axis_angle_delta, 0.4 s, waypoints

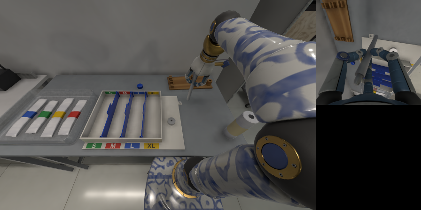R 435 -27 233, 28 3 -96, -86 46 -24, 12, tips 0 -13 146, 12 7 146, -12 7 146. Base. Head 0 52. Camera 16 151 570, 62 0 -78, 0 -100 0

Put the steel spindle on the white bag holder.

position: -9.8 9.6 -1.5; rotation: 0.05 0.13 0.99 14.6; gripper: 0.0; thumb: 0.0 1.9 -1.1; index: -2.5 -1.4 -1.8; middle: 2.5 -1.4 -1.8
head: -0.1 -0.1
